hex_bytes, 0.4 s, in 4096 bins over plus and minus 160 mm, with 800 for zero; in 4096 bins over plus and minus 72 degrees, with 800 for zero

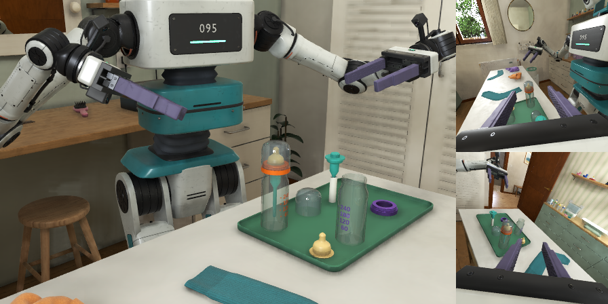R -94 168 811, 90 42 -14, -4 -23 -97, 54. L 309 149 1045, -86 27 -44, -47 -5 88, 84. Base. Camera 1248, 0 29 96, 100 1 0

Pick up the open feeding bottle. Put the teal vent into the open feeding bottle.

9965C2B9186C78282193F53C61B6D08427D7806584800800800
